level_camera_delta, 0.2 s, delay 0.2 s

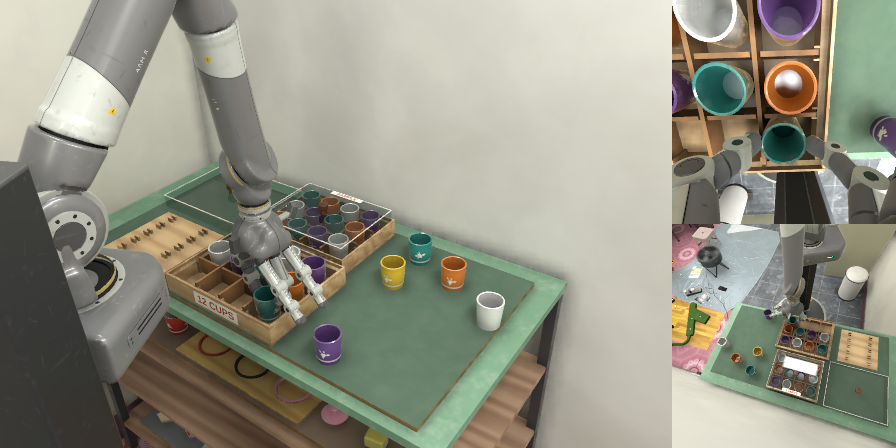R -173 748 979, 1 100 0, 74 -1 -68, 48, tips 0 -37 176, 30 126 156, 0 34 179, -30 126 155. Base. Camera 835, -2 52 85, 100 5 0

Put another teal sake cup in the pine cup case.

R499470500500499500485t500506499i500500500m500490497r500501499 B500500500
